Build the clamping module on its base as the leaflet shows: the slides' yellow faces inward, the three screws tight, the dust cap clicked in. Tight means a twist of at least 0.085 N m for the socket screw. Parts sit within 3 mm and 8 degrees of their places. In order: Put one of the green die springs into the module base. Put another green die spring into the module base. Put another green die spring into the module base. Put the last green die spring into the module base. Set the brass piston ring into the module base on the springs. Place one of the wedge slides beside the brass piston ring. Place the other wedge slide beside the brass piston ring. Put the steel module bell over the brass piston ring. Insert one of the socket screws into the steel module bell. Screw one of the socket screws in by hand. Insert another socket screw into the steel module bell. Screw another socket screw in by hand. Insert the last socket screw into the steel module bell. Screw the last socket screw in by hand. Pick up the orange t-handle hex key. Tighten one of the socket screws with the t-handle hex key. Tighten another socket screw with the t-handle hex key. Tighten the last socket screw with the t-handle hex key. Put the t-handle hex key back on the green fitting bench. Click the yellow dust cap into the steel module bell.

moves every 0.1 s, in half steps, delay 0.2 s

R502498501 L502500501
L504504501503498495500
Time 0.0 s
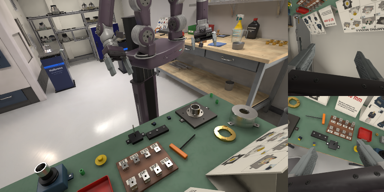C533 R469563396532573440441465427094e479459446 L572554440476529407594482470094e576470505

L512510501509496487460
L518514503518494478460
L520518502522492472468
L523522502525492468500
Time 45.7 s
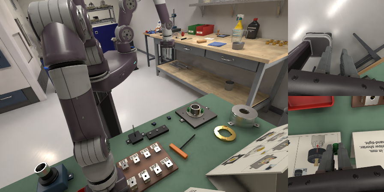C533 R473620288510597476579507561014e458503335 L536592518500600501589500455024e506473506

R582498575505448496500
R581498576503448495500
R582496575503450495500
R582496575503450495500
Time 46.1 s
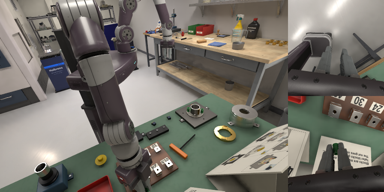C533 R491620305519597484551504586014e465504345 L536592518500600500589500455024e506473506

R580498578506450495500
R579498580506450495500
R575498582503448495500
R568496587503448495500
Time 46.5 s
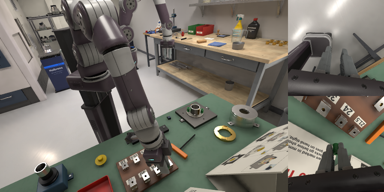C533 R509620321525597496516500599014e473505353 L536592518500600500589500455024e506473506

R562496592505450493500
R557496596505450493500
R554496597505450493500
R553496596506450495500
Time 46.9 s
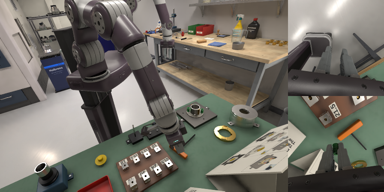C533 R523620341527596508477498597014e479507362 L536592518500600500589500455024e506473506

R553498596506450495500
R553498596506450495500
R552498597506450495500
R552496597506450492500
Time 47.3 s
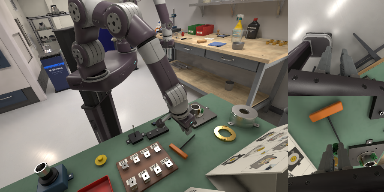C533 R537620364524594523439496579014e487509371 L536592518500600500589500455024e506473506

R550496596506450492500
R547498594506450492500
R544504590507450490500
R534514573506460492500
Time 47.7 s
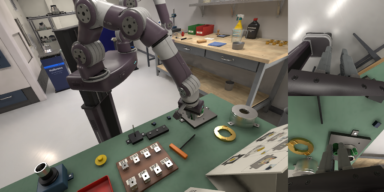C533 R546620383518593533416497554014e494514379 L536592518500600500589500455024e506473506

R522518549505474493500
R510512524503486495500
hold
hold
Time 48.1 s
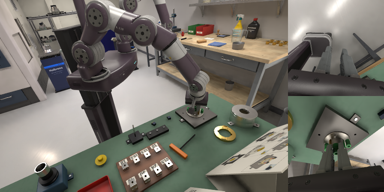C533 R553623397512591540405500531014e499521384 L536592519500600500589500455024e506473506

hold
hold
hold
hold
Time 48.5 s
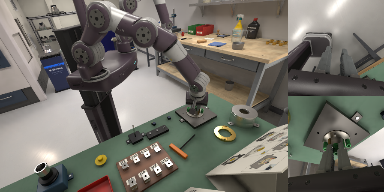C533 R553623397513591541405500530014e499521384 L536592519500600500589500455024e506473506

R497498498
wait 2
R498498499
hold
R498508499
R499522502
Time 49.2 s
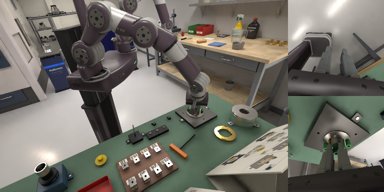C533 R553623397513591541405500530014e499521383 L536592519500600500589500455024e506473506

R500530503500502500500
R499530502
R497526500
R497518498
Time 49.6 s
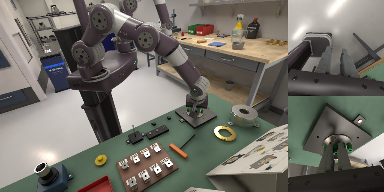C533 R554629397513591541405500530014e500526383 L536592518500600500589500455024e506473506

R497514498
R497514498
R498510499
R498504499
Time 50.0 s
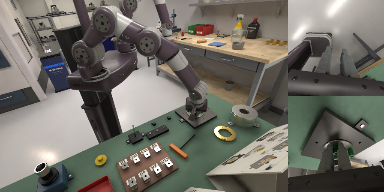C533 R553634397513590541405500530014e501529383 L536592519500600500589500455024e506473506

hold
hold
R498502499499500502515
R498502499499500502510
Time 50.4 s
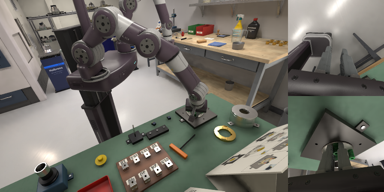C533 R553634397513590541405500530014e501530383 L536592519500600500589500455024e506473506

R498498499
hold
hold
hold
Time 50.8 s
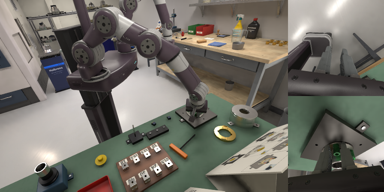C533 R553634397512591540405499530024e501530383 L536592518500600500589500455024e506473506

hold
R498474499
R501452496500502500500
R508452486498512499500
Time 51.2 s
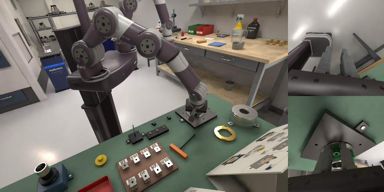C533 R553632397512591540405499530024e501528383 L536592518500600500589500455024e506473506

R520464472497524500540
R534482458496538502540
R545498446498550503540
R547504440496554502540
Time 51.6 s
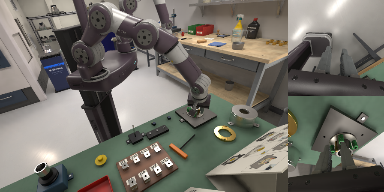C533 R560625390520592534414500552024e500522382 L536592519500600500589500455024e506473506

R545502439497554500540
R546502442498554499534
R545502443500554497500
R540504447501554496500
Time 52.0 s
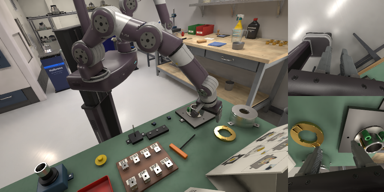C533 R571626377531592522443499582094e503525379 L536592518500600500589500455024e506473506

R533506453501552496500
R530512460501542496500
R525516468500528497500
R513510482500514497500
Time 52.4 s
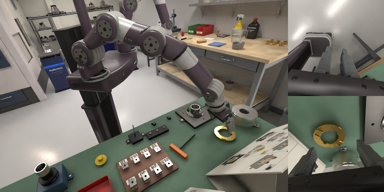C533 R578629367539592511474500597094e506529376 L536592518500600500589500455024e506473506

hold
hold
R496498499500500500500
hold
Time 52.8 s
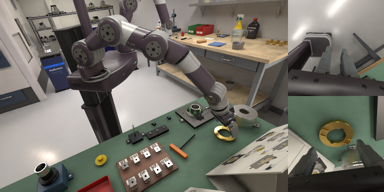C533 R580629366540591509478500598094e507531376 L536592518500600500589500455024e506473506

R498502499
R498514503
R495526507
R497526505500502500500
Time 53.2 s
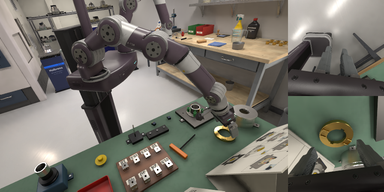C533 R580632366539591509478500598094e507532376 L536592518500600500589500455024e506473506

R500524503
R506520502
R508520503
R506518502
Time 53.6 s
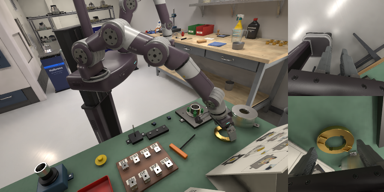C533 R581638367539592509479500598094e508538376 L536592518500600500589500455024e506473506

R504514501
hold
hold
R498498499501500498484
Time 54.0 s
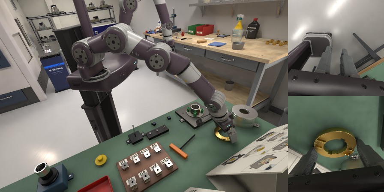C533 R582640367539592509479500598094e508542377 L536592518500600500589500455024e506473506

hold
R497498500500500500500
hold
hold
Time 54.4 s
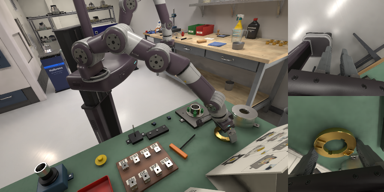C533 R582640367540591509479500598091e508542377 L536592519500600500589500455024e506473506

hold
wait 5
R495476504500502500500
R490450510499506502500
R482428526499516502500
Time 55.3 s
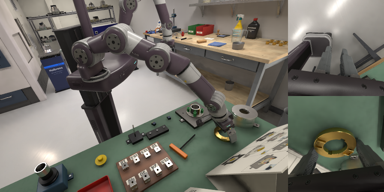C533 R581639368539592509479500598091e508540377 L536592518500600500589500455024e506473506

R471420545499528504500
R461430563498534506500
R456448574499534504500
R455470578502532501500
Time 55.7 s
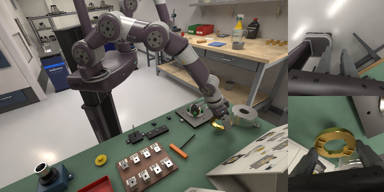C533 R574623379537593498502501600091e507519385 L536592519500600500589500455024e506473506

R458486578502530501500
R455496581501532498500
R451498583501534496500
R454502573500528493500
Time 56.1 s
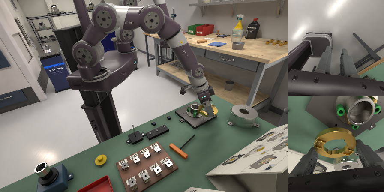C533 R566621394536593490523501597091e502513399 L536592518500600500589500455024e506473506

R465510554502520494500
R479512529502512497500
hold
hold
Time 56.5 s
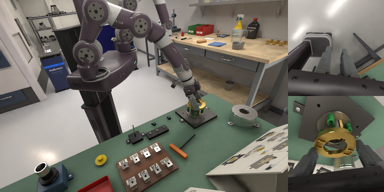C533 R558624406537591484539500592091e492518407 L536592519500600500589500455024e506473506

hold
R496500499501498498500
R494504498
R495508497498498499500
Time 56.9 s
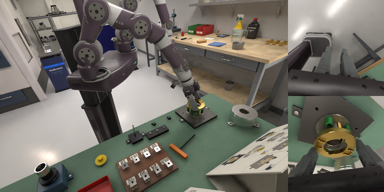C533 R558624406538591485539499592091e492518407 L536592519500600500589500455024e506473506

R497508498
R498508499
R498508499
R496508499
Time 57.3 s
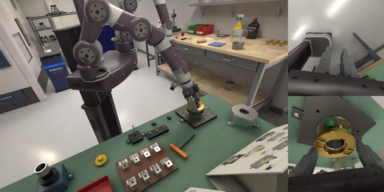C533 R558627405538591484538500593091e492520407 L536592519500600500589500455024e506473506

R496508499
hold
hold
R498500499501500498514
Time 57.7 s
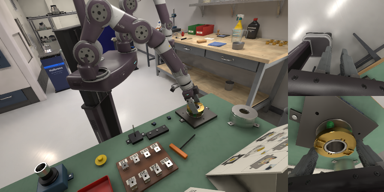C533 R558629405538591484538500593091e493522407 L536592519500600500589500455024e506473506

hold
hold
hold
hold
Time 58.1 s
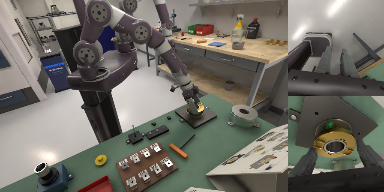C533 R558629405539591485538500593094e492523407 L536592519500600500589500455024e506473506

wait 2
R496472499
R494446498
R487428498
R475424497503504502460
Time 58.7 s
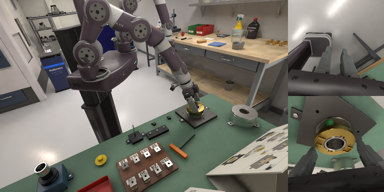C533 R558623405539591485538499593094e491518407 L536592519500600500589500455024e506473506

R455448495511522508460
R437478492521540515460
R424496493525548517476
R414504494525550517500
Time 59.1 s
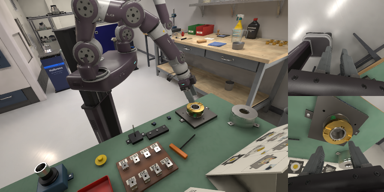C533 R547612404530595488556493582035e487504405 L536592519500600500589500455024e506473506

R414516494522552518500
R421528494519552521500
R430544495517552521500
R442556496515550520500
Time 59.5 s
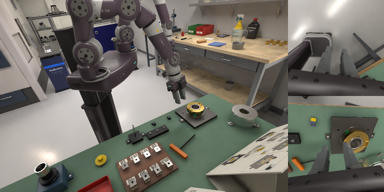C533 R531616403515599494581491557034e485500403 L536592519500600500589500455024e506473506

R456552496512540518500
R470538498508528513500
R481518499504516505500
R491504499
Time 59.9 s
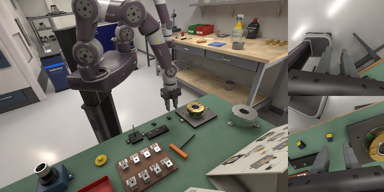C533 R521627403500600500596500528034e490507401 L536592518500600500589500455024e506473506

R496498499500500500500
R498498499
hold
hold
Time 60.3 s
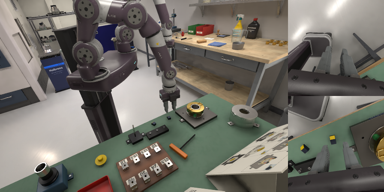C533 R521627403500600500596500527034e490507401 L536592519500600500589500455024e506473506

hold
hold
R497500498
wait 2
R498498499
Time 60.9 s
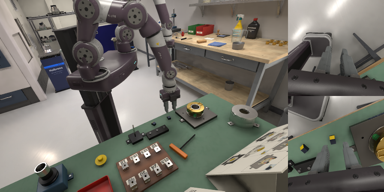C533 R521628403500600500596500527034e490508401 L536592519500600500589500455024e506473506

hold
R494510498500498500500
R485530497500496500500
R485542497501496498500e504536498 Le500498500
R490546498e504540498 Le502500501
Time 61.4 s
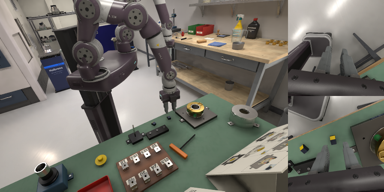C533 R519632402500600500596500529034e491510401 L536592519500600500589500455024e506473506

R494540498
R496528499500500500500
R498514499
hold
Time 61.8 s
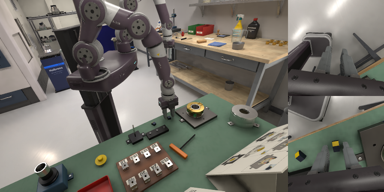C533 R518640402500600500596500529034e492518401 L536592519500600500589500455024e506473506

R498500499
R498500499500500500473
R498498499
hold
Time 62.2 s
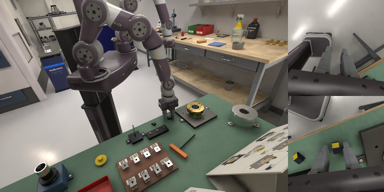C533 R518641402500600500596500529022e493518401 L536592519500600500589500455024e506473506

hold
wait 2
R500478500501504498500
R504456498501510498500
R511446498500530500500
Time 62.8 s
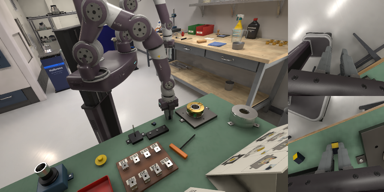C533 R519637402501600501596499527015e492517401 L536592519500600500589500455024e506473506

R520444499499552502500
R530448499500562503500
R538452498502566501500
R546464498500566500500
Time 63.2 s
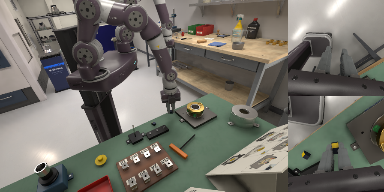C533 R524627402500600500600500494015e491508400 L536592519500600500589500455024e506473506

R547476499500566500500
R553486501500566500500
R557492499501564498500
R554496499501564498500
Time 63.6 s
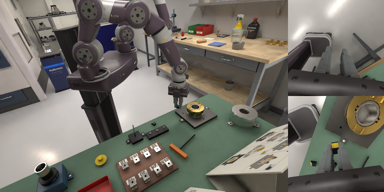C533 R535621402499600500583501445015e494508400 L536592519500600500589500455024e506473506

R547500499501562498500
R540504499500546497500
R533506499500530497500
R518502498
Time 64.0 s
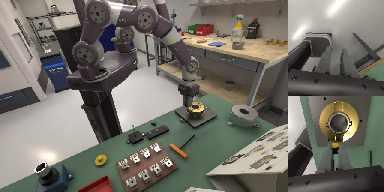C533 R546622402500600500552501415015e500513400 L536592519500600500589500455024e506473506

R504498498500504500500
hold
hold
R497504500
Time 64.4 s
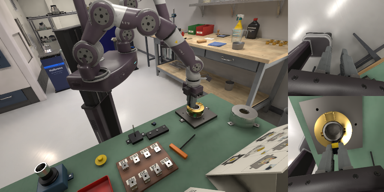C533 R549622402500600500546500411015e501514400 L536592519500600500589500455024e506473506

R499510502
R500510500500500497500
R500510500
R497510500
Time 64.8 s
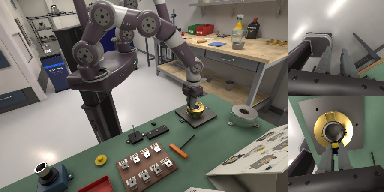C533 R549624403500600500546500411015e501516400 L536592519500600500589500455024e506473506

R496508499
R497504498
hold
R498498499
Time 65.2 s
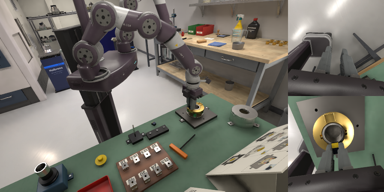C533 R549626403501600500546500411015e502517401 L536592519500600500589500455024e506473506

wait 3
R496498499
hold
R497498498500500500515
R497498498500500500511
hold
hold
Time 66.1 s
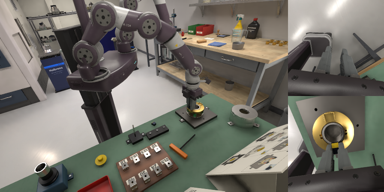C533 R549626403501600500546500411026e502517401 L536592519500600500589500455024e506473506

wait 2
R492476494
R480454486500500500508
R456462465
R433482443e463464469
